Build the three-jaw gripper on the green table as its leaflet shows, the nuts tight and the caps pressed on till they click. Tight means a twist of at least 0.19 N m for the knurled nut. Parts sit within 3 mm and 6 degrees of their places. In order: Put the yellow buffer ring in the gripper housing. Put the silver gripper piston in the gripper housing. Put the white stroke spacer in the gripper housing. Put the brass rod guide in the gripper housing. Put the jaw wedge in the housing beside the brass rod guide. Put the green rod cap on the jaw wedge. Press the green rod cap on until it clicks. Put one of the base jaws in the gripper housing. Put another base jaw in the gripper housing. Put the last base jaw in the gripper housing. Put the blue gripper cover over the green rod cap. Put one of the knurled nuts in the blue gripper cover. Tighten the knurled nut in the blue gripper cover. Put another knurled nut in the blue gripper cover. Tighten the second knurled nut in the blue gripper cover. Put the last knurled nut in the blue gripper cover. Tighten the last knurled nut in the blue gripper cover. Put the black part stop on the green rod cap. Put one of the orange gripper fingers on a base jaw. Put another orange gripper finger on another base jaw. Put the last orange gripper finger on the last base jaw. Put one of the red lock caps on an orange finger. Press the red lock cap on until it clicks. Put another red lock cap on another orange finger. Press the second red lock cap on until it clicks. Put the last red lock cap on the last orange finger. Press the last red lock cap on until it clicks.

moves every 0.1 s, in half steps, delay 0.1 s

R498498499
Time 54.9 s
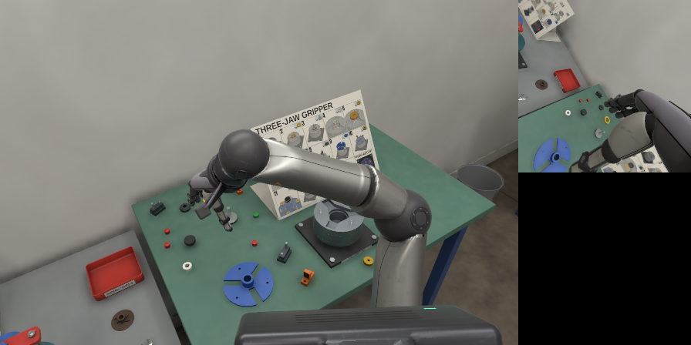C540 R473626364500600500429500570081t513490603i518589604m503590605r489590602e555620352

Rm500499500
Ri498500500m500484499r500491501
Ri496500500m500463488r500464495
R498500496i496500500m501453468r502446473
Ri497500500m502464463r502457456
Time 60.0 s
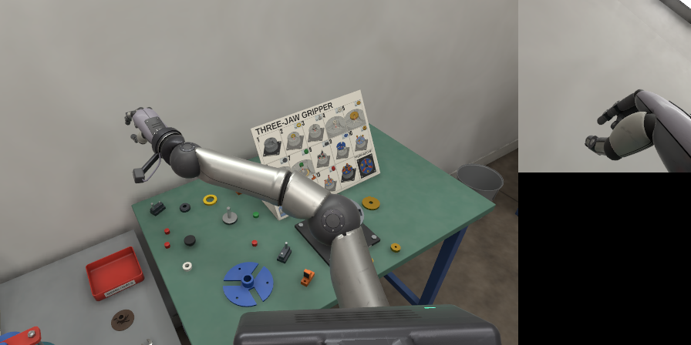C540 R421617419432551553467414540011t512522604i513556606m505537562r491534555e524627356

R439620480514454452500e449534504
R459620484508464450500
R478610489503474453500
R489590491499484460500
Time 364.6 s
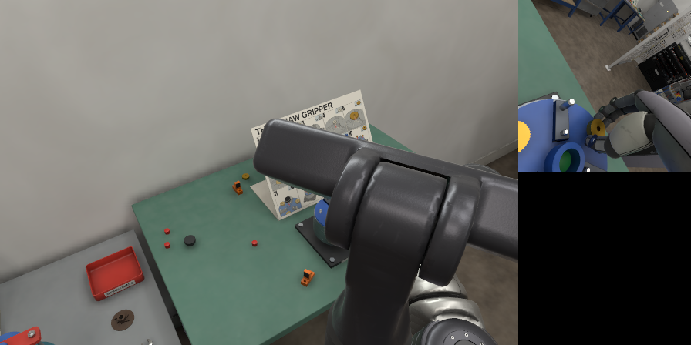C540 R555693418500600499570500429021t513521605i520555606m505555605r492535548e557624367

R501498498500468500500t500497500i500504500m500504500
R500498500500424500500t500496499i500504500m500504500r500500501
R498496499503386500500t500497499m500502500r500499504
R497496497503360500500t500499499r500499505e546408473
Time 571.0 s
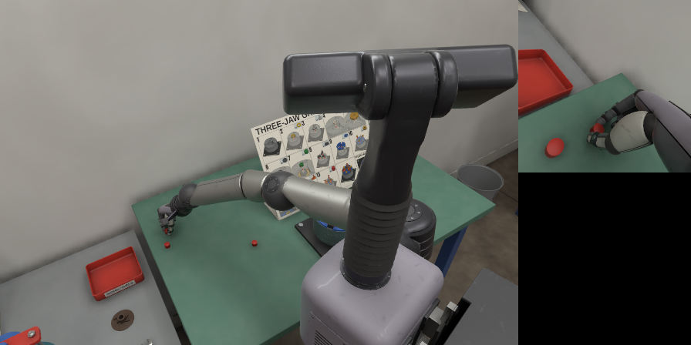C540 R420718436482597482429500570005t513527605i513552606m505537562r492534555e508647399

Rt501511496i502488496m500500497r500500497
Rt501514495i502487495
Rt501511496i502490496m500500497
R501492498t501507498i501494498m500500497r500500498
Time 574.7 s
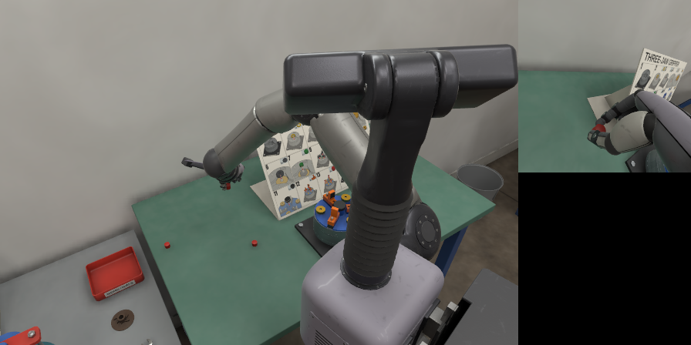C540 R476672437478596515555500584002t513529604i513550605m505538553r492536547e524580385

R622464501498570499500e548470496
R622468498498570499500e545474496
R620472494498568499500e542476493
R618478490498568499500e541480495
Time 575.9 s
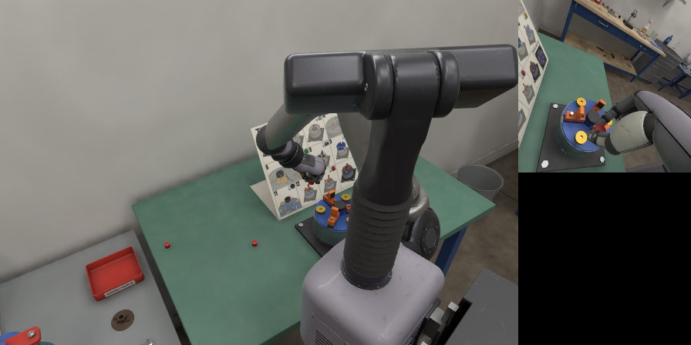C540 R532668428504597525598500482002t513529604i513550605m505538553r492536547e531572376

R557564435500558500500t500510496e432534490
R541576448500544500500t500512496i502487495
R523574467500526500500
R511562483t500510497i502490496
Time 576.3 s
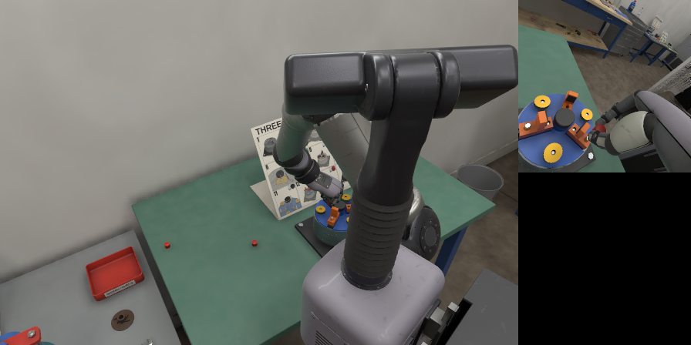C540 R541679418512597523588500452002t513529604i513550605m505538553r492536547e521577376

R505538494t501509497i502491497
R501518496t501505499i501496499
Rm500499501r500500501
Rm500499502
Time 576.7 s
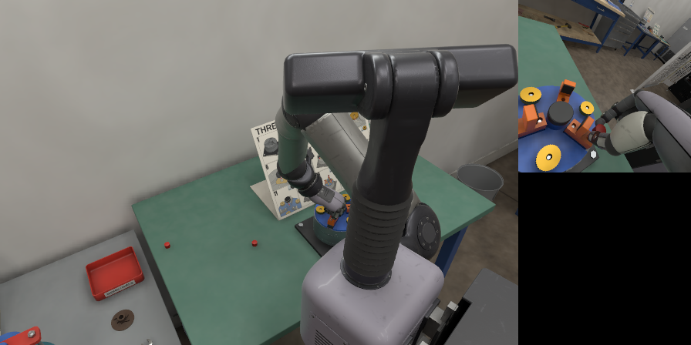C540 R542685417513597522586500449003t512528604i514550605m505538553r492536547e519580379

hold
hold
R499500502498500499500
R499504504497500497500
R496506507494500498500
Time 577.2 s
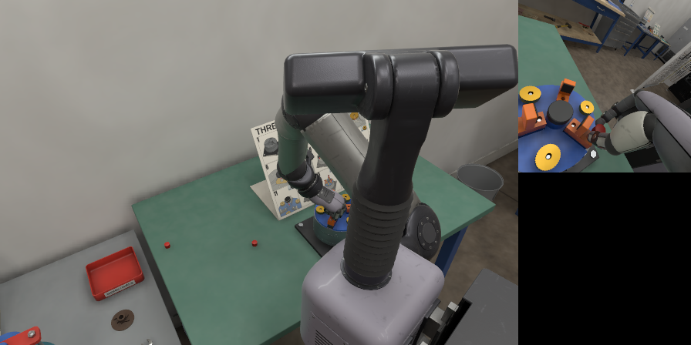C540 R542685417513597522586500450003t512528604i514550605m505537554r492536548e518581379

R496506507m500500501r500499501
R497504503
R498504499
R500504497
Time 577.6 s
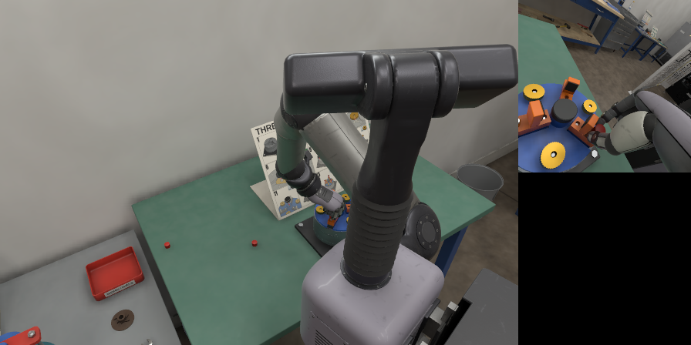C540 R542686418514597520586498450003t512528605i514550605m505537555r492535549e518582381

R498506499
R498506499
R498506499
R500506497
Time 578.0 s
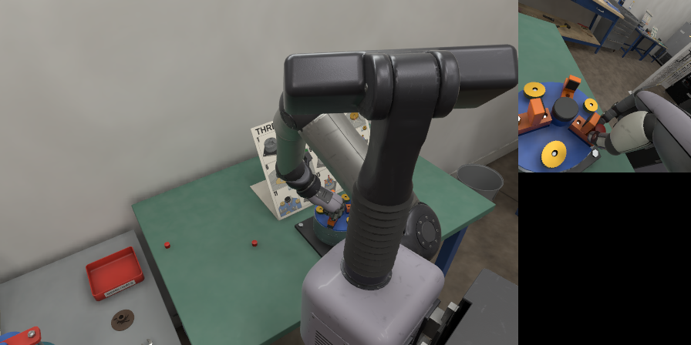C540 R542688418514597520586498450003t512528604i514550605m505537555r492535549e518583382

hold
hold
hold
R498500499
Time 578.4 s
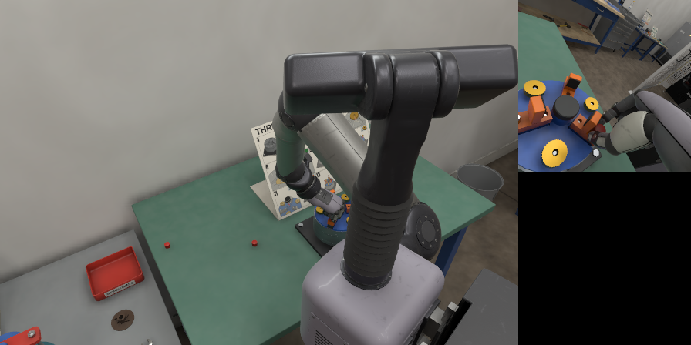C540 R542688418514597520586498450003t513528604i514550605m505537555r492535549e517583382

hold
hold
Rt501503499i500497499
Rt500499500i500499500
Rt500498500i500501500
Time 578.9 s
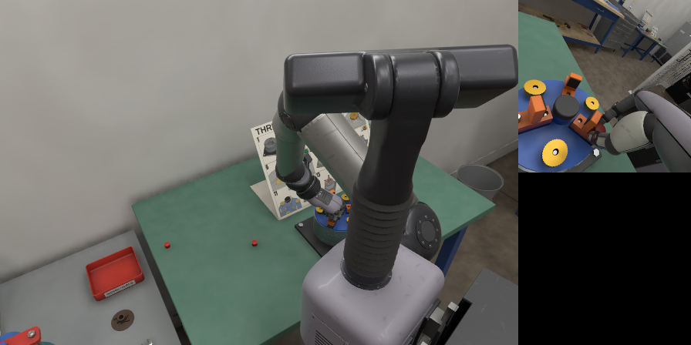C540 R542688418514597520586498450003t513528604i513551606m505537555r492535549e517583382

Rt500497500i500503500
Rt500496500i500504500
Rt500492500i500508500m500500502r500500502
Rm500499503r500499504
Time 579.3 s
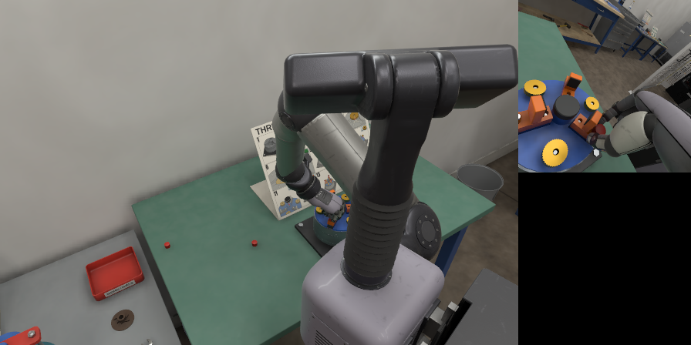C540 R542688418514597520586498450009t512524605i514555606m505537555r492535549e517583382

Ri499504500m500499503r500499504
Rm500500505r500499504
hold
Rm500500502r500500502
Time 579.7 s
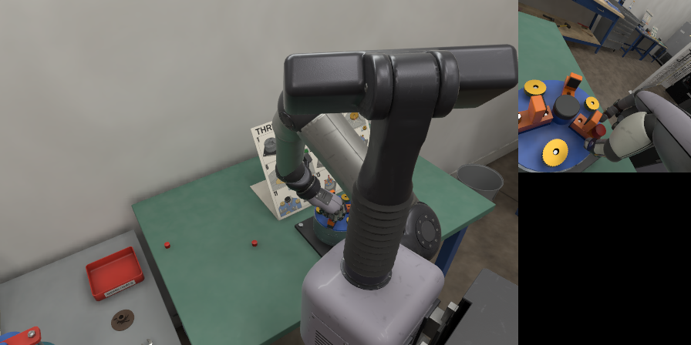C540 R542688418514597520586498450017t512519604i513560606m505536560r492534554e517583382

Rm500500501
R501492498m500500501
R501480498
R505470494495500503500
R513468488485500511500e538470495
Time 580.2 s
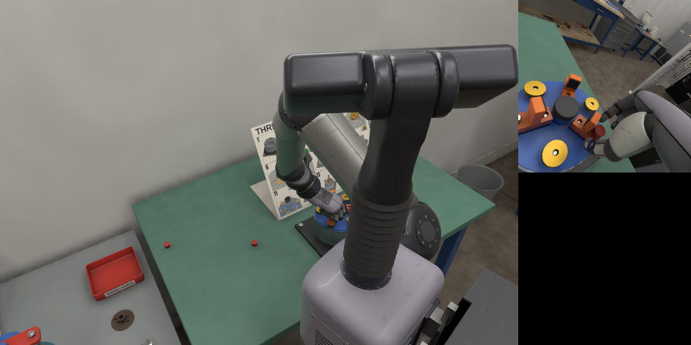C540 R542687418514597520586498450017t512519605i513560606m505536562r492534555e518582381

R520476480473500519500e547470506
R525488477468500523500e547478516
R522500480470500520500e534488521
R514506486481500513500
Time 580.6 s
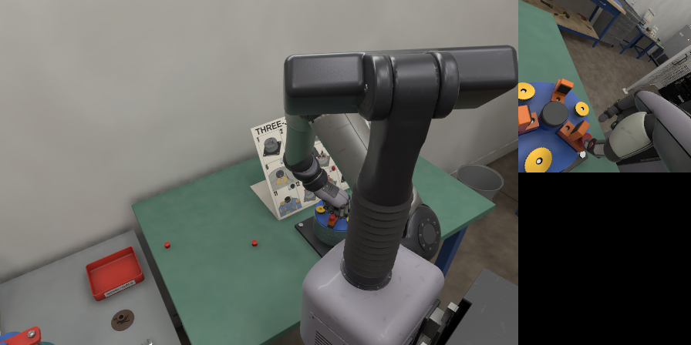C540 R545683415504600506586499450017t512519605i513560606m505536562r492534555e526578383

R504508493
R501510496
R500512497
R498514499
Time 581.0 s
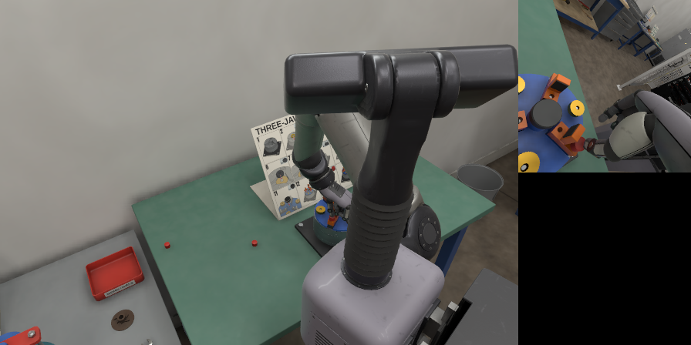C540 R546685414500600500586500450017t512519605i513560606m505536562r492534555e526578385

R498514499
R498518499
R500518500
hold
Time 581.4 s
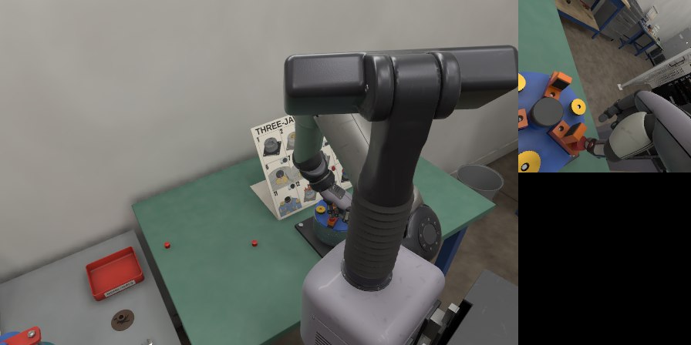C540 R546686413499600501586501450016t512519604i513560606m505536562r492534555e526579386

R500516500t501499501
hold
hold
Rt501498501
R500510500
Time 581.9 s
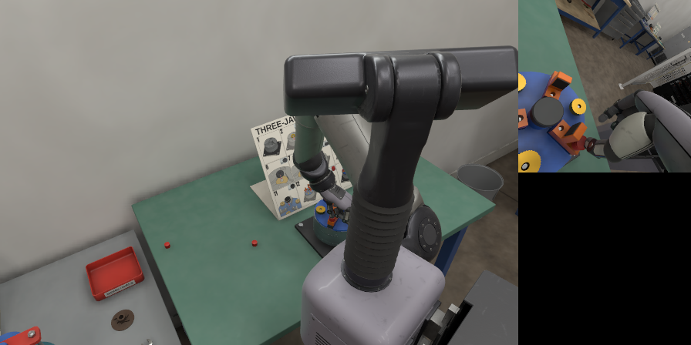C540 R546686413499600501586502450016t512519604i513560606m505536562r492534555e526578385

R500500500
R500486500
R500470500t500498501
R498456499
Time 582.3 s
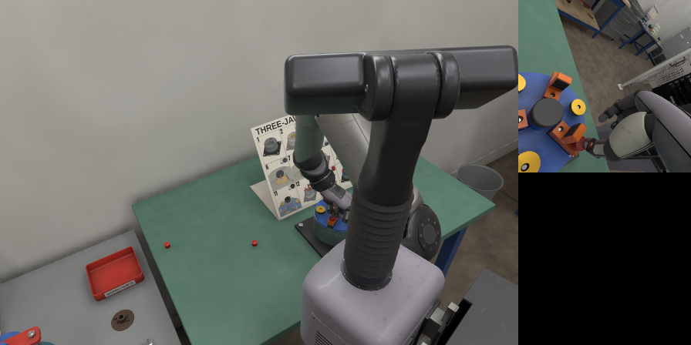C540 R546684414499600500586501450018t513517605i513560606m505536562r492534555e527578384

R498454496t500501500
R498462496
hold
hold
